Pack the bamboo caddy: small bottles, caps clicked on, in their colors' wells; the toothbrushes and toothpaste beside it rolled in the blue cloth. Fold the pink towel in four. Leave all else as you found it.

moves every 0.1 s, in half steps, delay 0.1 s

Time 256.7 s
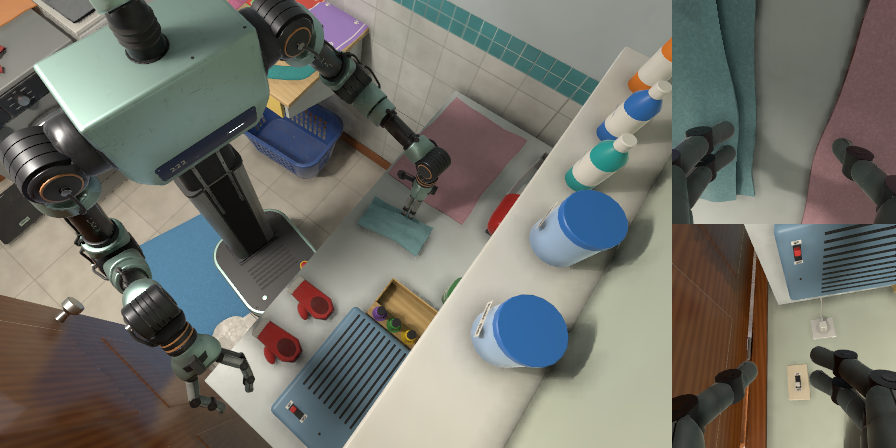C568 R450705243549564441577500564045t500468645i512531646m488530646e372715318 L565782380499600498553502585084t500551646i512449647m488450647e509703434

L483490480495500503500
L481490479493500505500
L478492479495500506500
L478496479495500506500
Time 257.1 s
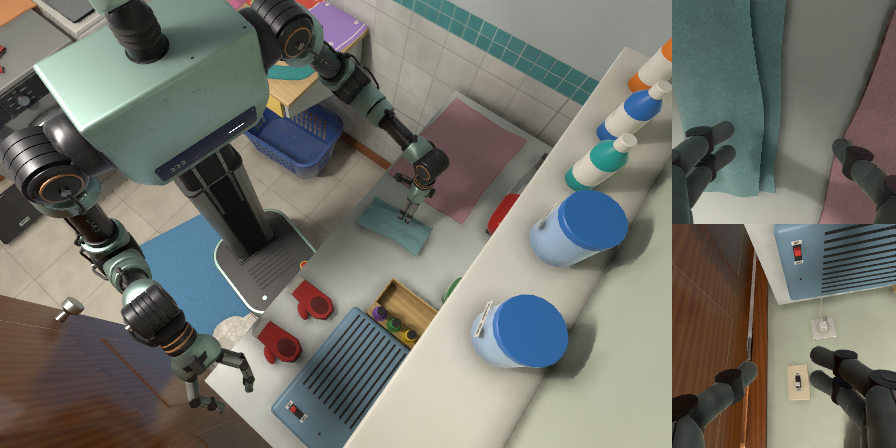C568 R450705243549564441577500564045t500468645i512531646m488530646e372715318 L561780376495600494553507585084t500551646i512449647m488450647e509704434

L480498478492500506500
L480500478492500506500
L478502476492500506500
L477506478492500506500
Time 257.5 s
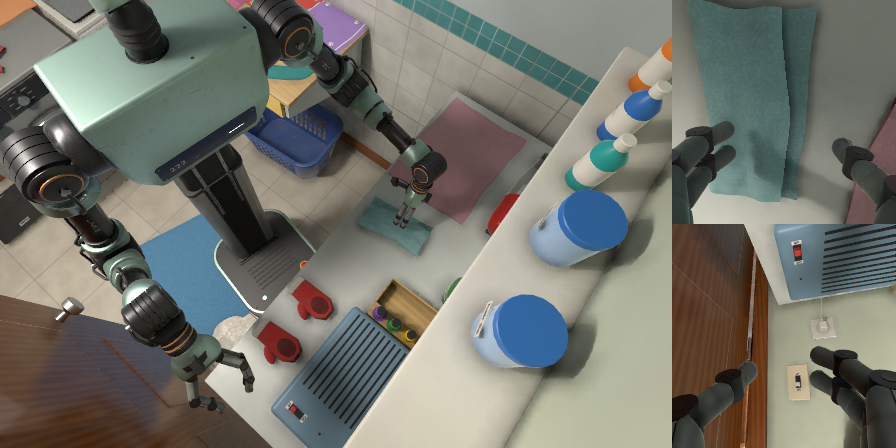C568 R450705243549564441577500564045t500468645i512531646m488530646e372715318 L557780371491599489552514584084t500551646i512449647m488450647e507705432

L478508479492500506500
L480510480492500506500
L484514484493500505500
L486516486
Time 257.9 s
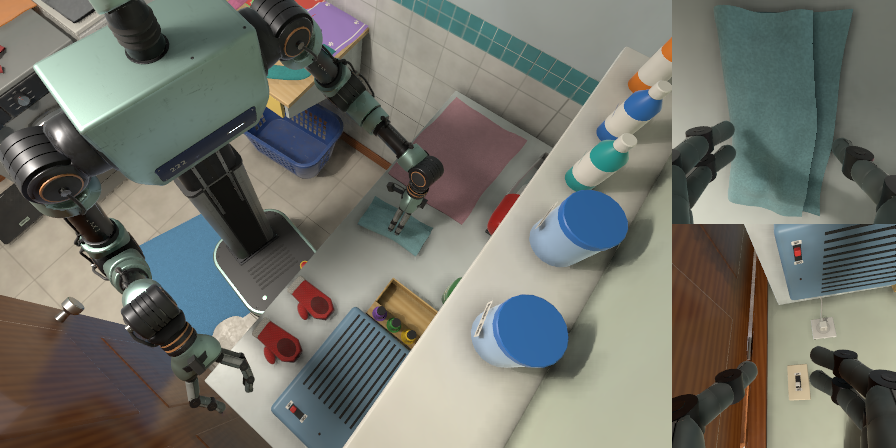C568 R450705243549564441577500564045t500468645i512531646m488530646e372715318 L552782366486598484551521583084t500551646i512449647m488450647e506706430

L487510484
L487504481
L482500477
L481500476
